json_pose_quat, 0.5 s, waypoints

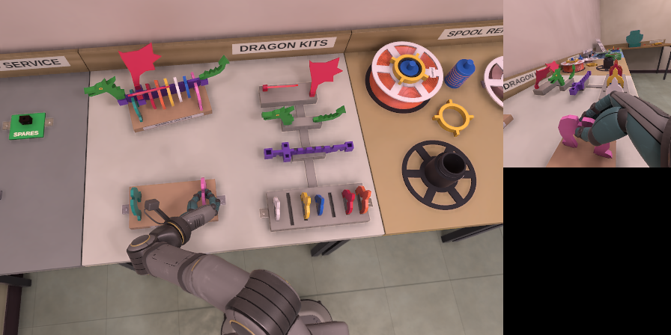R 492 200 78, 77 -3 -64, -5 -100 -1, 3, tips 13 31 104, 18 47 106, 4 47 105. Base. Camera 213 139 981, 35 -6 -93, -11 -99 3
{"arm": {"position": [0.492, 0.200, 0.078], "rotation": [0.007, 0.904, -0.024, 0.426], "gripper": 0.003, "thumb": [0.013, 0.031, 0.104], "index": [0.018, 0.047, 0.106], "middle": [0.004, 0.047, 0.105]}, "base": [0.000, 0.000, 0.000]}

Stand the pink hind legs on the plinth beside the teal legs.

{"arm": {"position": [0.479, 0.199, 0.105], "rotation": [0.001, 0.911, -0.007, 0.413], "gripper": 0.015, "thumb": [0.013, 0.025, 0.105], "index": [0.017, 0.055, 0.106], "middle": [0.004, 0.054, 0.105]}}
